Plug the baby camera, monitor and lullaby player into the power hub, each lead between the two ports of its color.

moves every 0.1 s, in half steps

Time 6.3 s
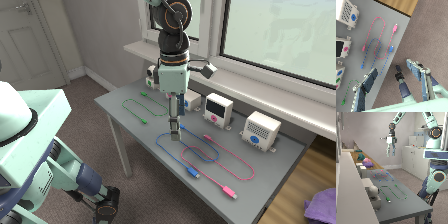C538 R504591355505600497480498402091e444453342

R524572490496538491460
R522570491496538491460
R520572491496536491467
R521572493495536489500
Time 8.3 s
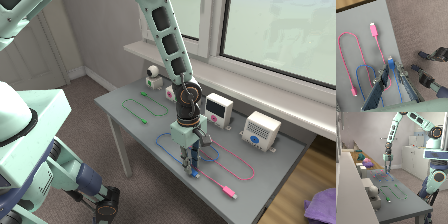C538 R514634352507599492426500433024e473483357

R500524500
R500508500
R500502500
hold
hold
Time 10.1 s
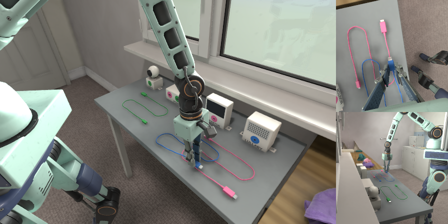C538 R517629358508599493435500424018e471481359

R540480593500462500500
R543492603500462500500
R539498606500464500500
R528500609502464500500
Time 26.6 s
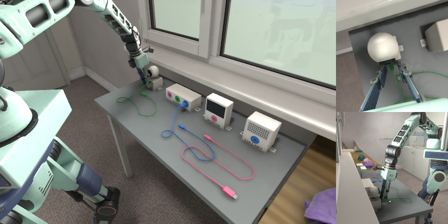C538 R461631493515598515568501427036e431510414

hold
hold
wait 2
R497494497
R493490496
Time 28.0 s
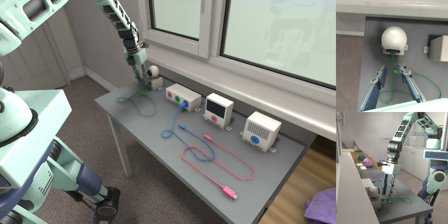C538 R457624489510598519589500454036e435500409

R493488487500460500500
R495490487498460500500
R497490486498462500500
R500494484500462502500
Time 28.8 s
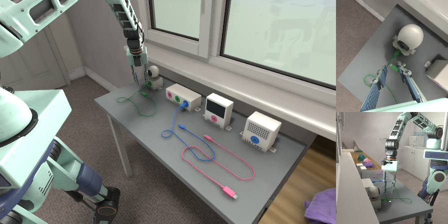C538 R457623482497598521599499515036e449498400

R507510486500462500500
R505510488500462500500
R504512489500462502500
R504514489500460500500
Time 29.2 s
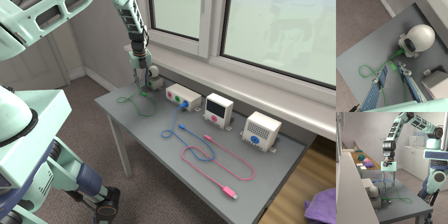C538 R458625479491598520590499543036e456502396

R504516491500462500500
R503516493500464500500
R503516493500472500500
R503512495500480500500
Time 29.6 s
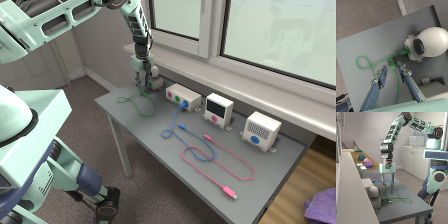C538 R459628478487598517577499564036e461508395

R501508498
R500504500500498500500
hold
R500500500
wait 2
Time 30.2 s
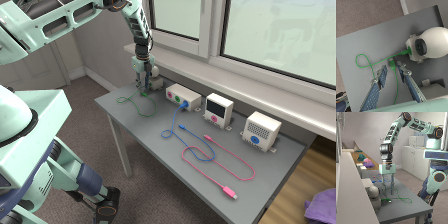C538 R459629477487598517576499566036e462509395

R502510500500498500500
R502522500500496500500
R502534500
R502536500500498500500
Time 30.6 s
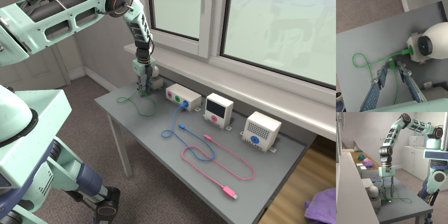C538 R459634477486598516574500567036e462512396

R502530500
R502520500
hold
hold
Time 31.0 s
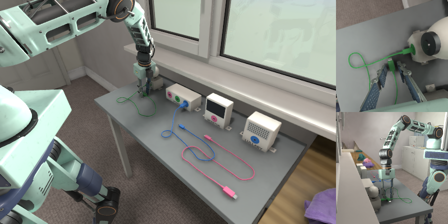C538 R460637477486598516574499567036e462516396

R500506500500500500464
hold
R500508500
hold
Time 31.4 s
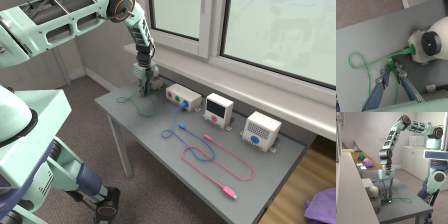C538 R459638477486598516574500567018e462516396

hold
R506500492
R511490487
R515474484500502500500
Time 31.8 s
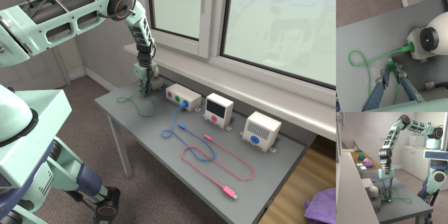C538 R461636475486598516574499567017e463515395

R512462489500506500500
R508458490498516500500
R508458490498528500500
R512464483500534500500
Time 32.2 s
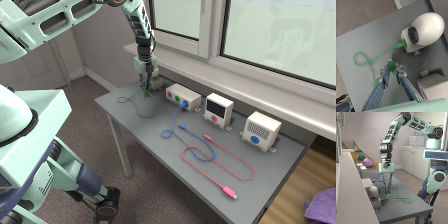C538 R463627473489598518584499555017e463506392

R516472474500536500500
R521482466498536500500
R523488466498536500500
R522494464498538500500
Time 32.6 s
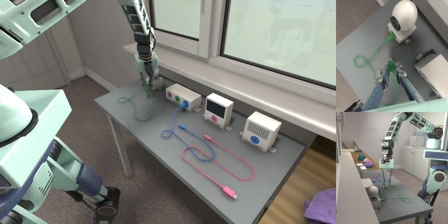C538 R468624466494598520595500530017e461496389

R524496462500538500500
R522498462500536500500
R524500462498536500500
R522500462498536500500
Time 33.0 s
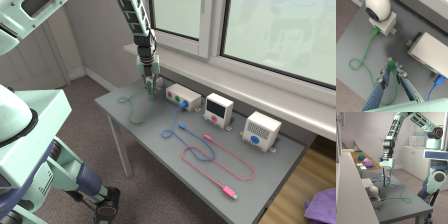C538 R473623458499598521600500502017e459490387

R524500463500538500500
R524500463500538500500
R524500463500536498500
R526502463500536498500
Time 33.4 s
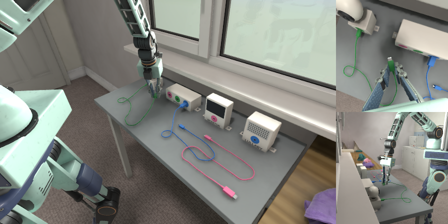C538 R478623450506598521597500474018e456485386

R529504464498538500500
R529506466498538500500
R532506470500536500500
R535508475500536500500
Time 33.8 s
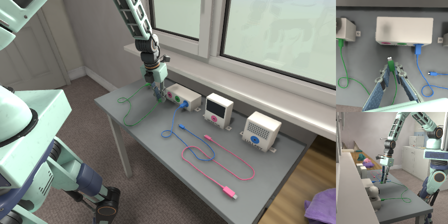C538 R484625443510598519587500451018e453483387

R537512481500538500500
R538518495500536498500
R536520506500532498500
R527518510500522500500
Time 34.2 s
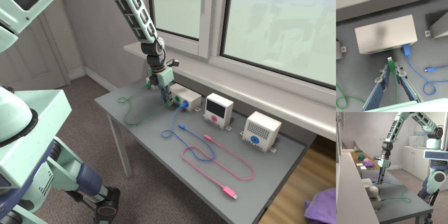C538 R493629442515598515570500428018e453487391

R519514512500512500500
R510508508
hold
hold
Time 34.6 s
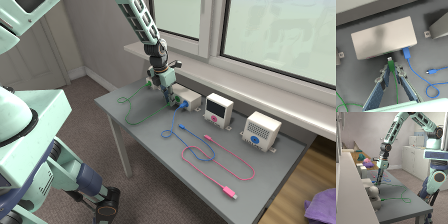C538 R495630443516598514567500426018e453490393

hold
hold
R506498507
R511498512
R514500515
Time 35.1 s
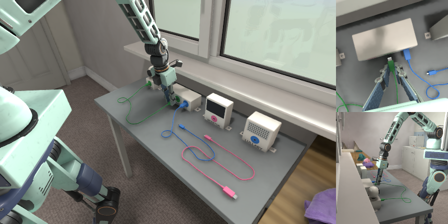C538 R496630445516598514568500426018e453491393

R514500515
R515498513
R515498511
R516496515
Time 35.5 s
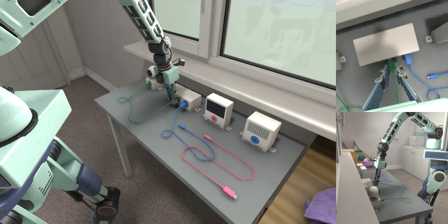C538 R498630447515598513568500426018e455493393

R518496516
R521496520503500497500
R525496521
R523496521
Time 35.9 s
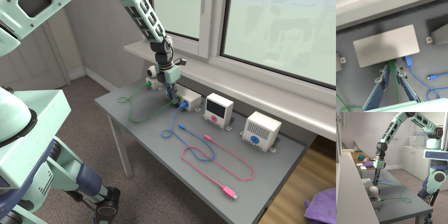C538 R499630448514598512568500426018e456495393

hold
hold
R508498508
R500500500
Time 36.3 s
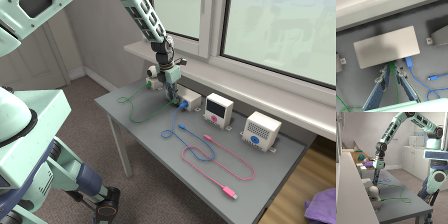C538 R500630448514598513567500426018e456495393

R498500499
R497500497
hold
hold
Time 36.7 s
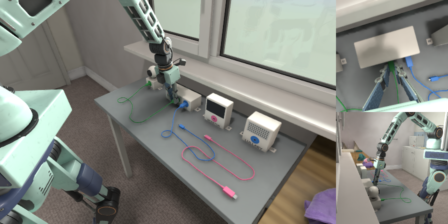C538 R500630448516598515568500426018e455493393

R500500498500500500518
R500500500
hold
hold
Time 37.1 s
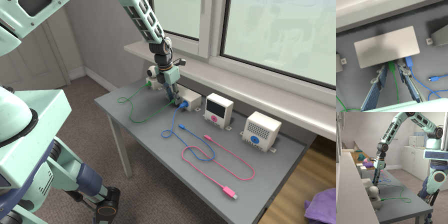C538 R500630448516598515568500426036e455493393

hold
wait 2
R495490495
R491480488
R489472478500498500500
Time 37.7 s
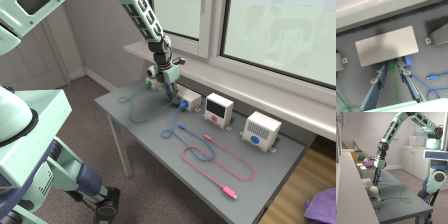C538 R499628447516598515568500426036e454491392

R492470467500492500500
R503474458500482500500
R510480456500472500500
R520486454498466500500
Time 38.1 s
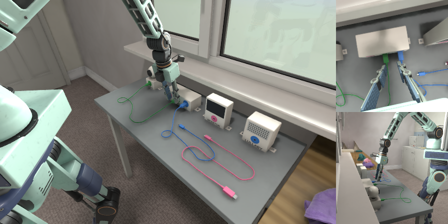C538 R499622438515597517576500435036e457484384

R524492455499464502500
R527496457500464502500
R529500456500464500500
R529500458500464500500
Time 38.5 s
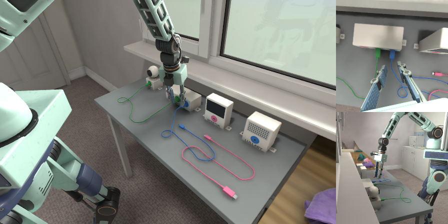C538 R504621430510598519589500455036e467483371

R531502458500464500500
R534504459500464500500
R532504460500464502500
R532504460500464502500e539526431
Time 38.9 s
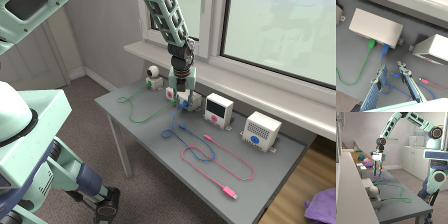C538 R511621420504598521599500485036e476487357

R534504459500466500500e534528436
R533506457500464500500
R532506460500464500500
R534506459502464500500
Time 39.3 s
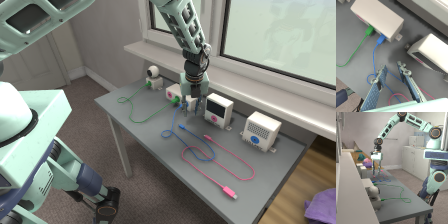C538 R518622412499598521600500508036e482493344

R532506460502464500500
R532508460500464500500
R532510460500464500500
R532512462500464500500
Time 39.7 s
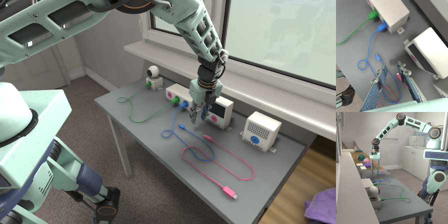C538 R525624403493598520594500535036e487501335

R532512460500464498500
R532514462500464498500
R530518462500466500500
R524518470500474500500
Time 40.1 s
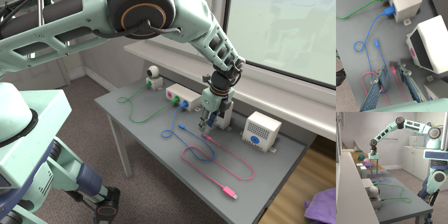C538 R532627393487598517579499562036e489509330

R516514480500484498500
R508506490500492498500
hold
R502500500
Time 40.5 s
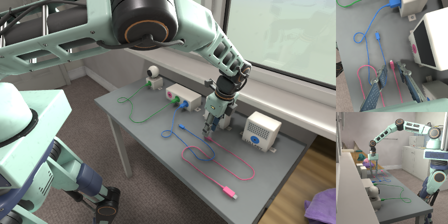C538 R535629390486598516574499568036e490512329

hold
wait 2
R501510498500500500484
R503522495
R501534496
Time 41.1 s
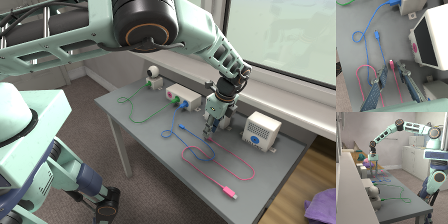C538 R535631390486598516574499568029e490514329

R500536498
R500530500
R502518501
hold
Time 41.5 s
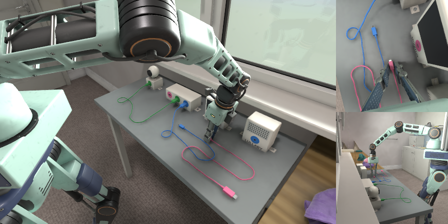C538 R535637389486598516574499568020e491518330

R498502500
R498502500500500500480
hold
hold
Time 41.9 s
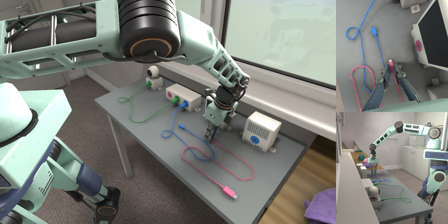C538 R535638389486598516574499568013e491518330

hold
hold
hold
hold
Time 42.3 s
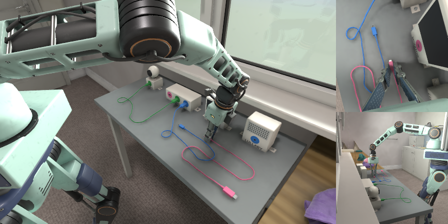C538 R535638389486598516574499568012e491518330

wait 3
R500502502
hold
hold
R499496502500504500500
R499492504500508500500
R499486504500516500500
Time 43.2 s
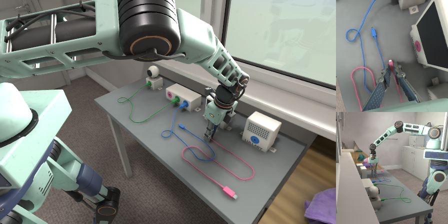C538 R535637390487598516576499565012e491517330

R497486505500526500500
R499484504500534500500
R499484504500536500500
R497486507500536500500
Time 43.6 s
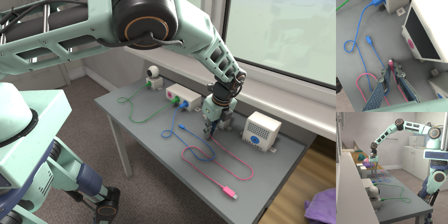C538 R535634391491598519589499546012e490511330

R496488507498536500500
R496486509500538500500
R498486509500538500500
R496488509500538502500
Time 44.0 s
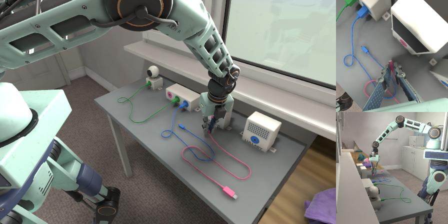C538 R534631393497598521598499519012e488505333

R496490511500536502500
R495494514500536500500
R495494512500536500500
R493496514498536500500
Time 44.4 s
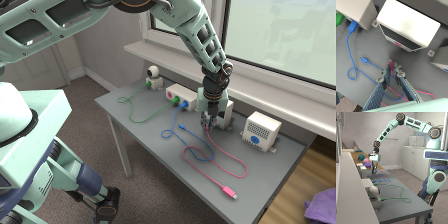C538 R533629395501598521600500495012e486499337

R495498514498538500500
R495500515500538500500
R497500515500536500500
R497502515500536500500
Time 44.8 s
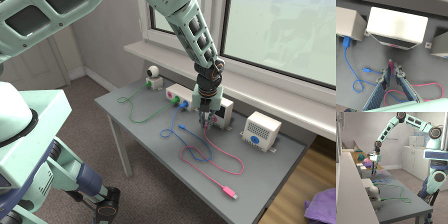C538 R532629399508598520593500464012e483495345

R499502515500538498500
R503504514500538498500
R505504513500536500500
R507504513500534500500
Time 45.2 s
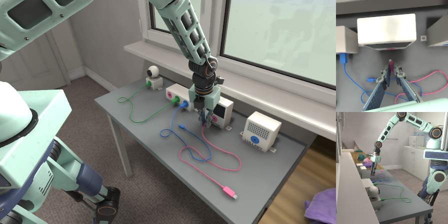C538 R532630402513598517581500442012e480493354

R509504512500532500500
R509504510500522500500
R508506508500512500500
hold
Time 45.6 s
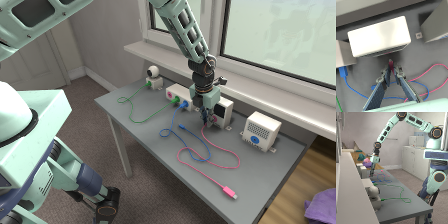C538 R534630404516598515568500427012e478494360

R500502502
hold
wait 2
R505500505
R511498510
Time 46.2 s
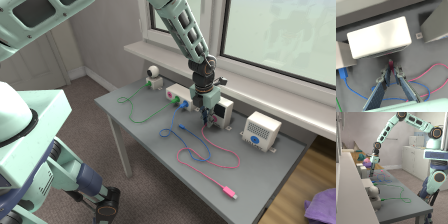C538 R534631405516598515568500426012e479495361

R513498513
R514498515
R514498515
R513498513
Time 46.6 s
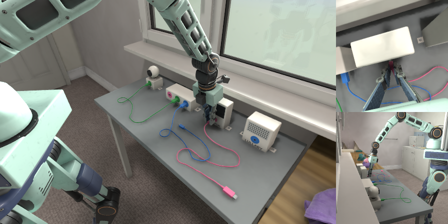C538 R537631408516598515568500426012e479497362

R511498514
R514496515
R517496519
R520496522
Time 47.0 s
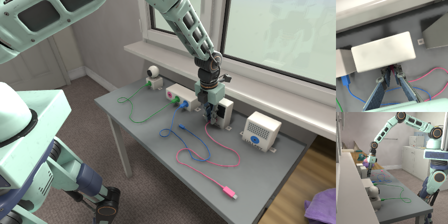C538 R539630409514598513567500426012e480499363

hold
R514496517503500495500
hold
hold
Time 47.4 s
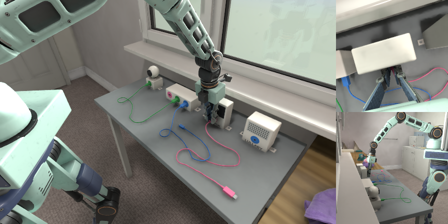C538 R539630409514598512567500426012e479500364

R506498509
R498500500
R498500499
R496500499
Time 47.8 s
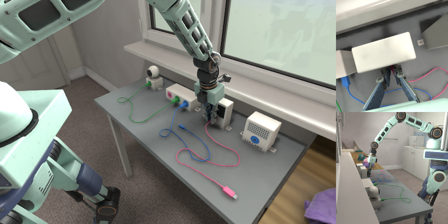C538 R539631409516598514567499426012e479498363

hold
hold
R498500500500498502524
R500500500
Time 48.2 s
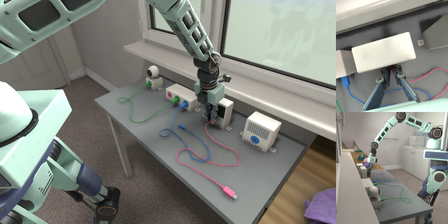C538 R539631409516598514568500426015e479498363

R500500500500500500500
hold
R500500500
hold
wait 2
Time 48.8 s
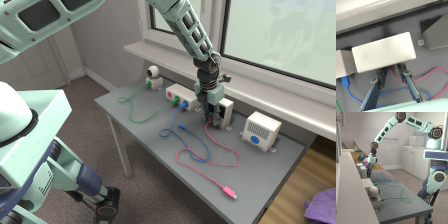C538 R539631409516598514567500426036e479498363

R497494497
R492488494
R489482490500496500500
R488482491500492500500
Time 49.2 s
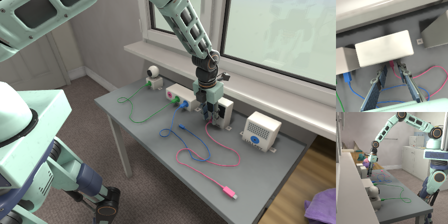C538 R537628408516598515569500428036e478496362

R486482491500482500500
R484484492500472500500
R484484492500466500500
R482486492500466502500
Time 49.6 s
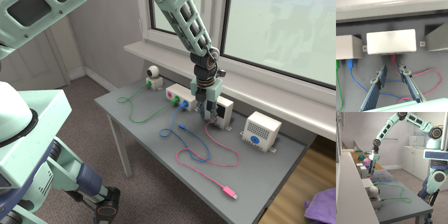C538 R533624406513598518582499443036e479492356

R480488494500464502500
R479488497500464500500
R477490497500464500500
R475492500500464500500
